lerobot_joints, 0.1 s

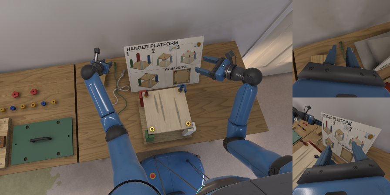R joints 12 14 124 47 -91 146, 575 -153 1145, 63 62 -47, 70 -72 0, 64. L joints 17 35 70 28 -73 135, 749 312 987, 61 -28 -74, -46 -89 -4, 32. Torso joints 717. Base. Camera 175 172 1940, 33 -5 -94, -16 -99 -1
{"right_j1.pos": 11.9, "right_j2.pos": 13.8, "right_j3.pos": 124.5, "right_j4.pos": 47.1, "right_j5.pos": -91.4, "right_j6.pos": 146.3, "right_grip.pos": 68, "left_j1.pos": 16.6, "left_j2.pos": 35.4, "left_j3.pos": 69.5, "left_j4.pos": 27.6, "left_j5.pos": -72.8, "left_j6.pos": 134.6, "left_grip.pos": 34, "t1.pos": 717.1, "forward.pos": 0.0, "left.pos": 0.0, "turn_left.pos": 0.0}

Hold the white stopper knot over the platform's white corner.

{"right_j1.pos": 11.9, "right_j2.pos": 13.8, "right_j3.pos": 124.5, "right_j4.pos": 47.1, "right_j5.pos": -91.3, "right_j6.pos": 146.3, "right_grip.pos": 68, "left_j1.pos": 14.2, "left_j2.pos": 32.5, "left_j3.pos": 68.4, "left_j4.pos": 28.0, "left_j5.pos": -72.2, "left_j6.pos": 132.5, "left_grip.pos": 34, "t1.pos": 717.2, "forward.pos": 0.0, "left.pos": 0.1, "turn_left.pos": 0.0}
